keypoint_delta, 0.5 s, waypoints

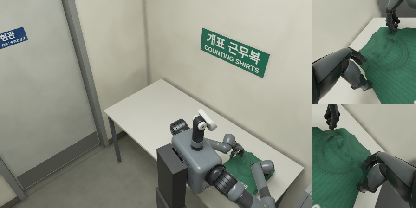R 669 1570 1026, -10 99 -12, 60 15 79, 55, tips 17 11 124, 27 82 125, 6 83 124, -16 83 121. L 528 1553 1185, -10 99 -4, -90 -11 -43, 66, tips 16 -5 124, 27 -87 125, 6 -88 125, -16 -88 121. Base. Camera 1668, -2 65 76, 100 4 0

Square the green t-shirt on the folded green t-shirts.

R500504513507504518497497496t500507500i500493500m500494500r500493500 L515518512515500499481499495t501491500i500508500m500508500r500509500 B500500500
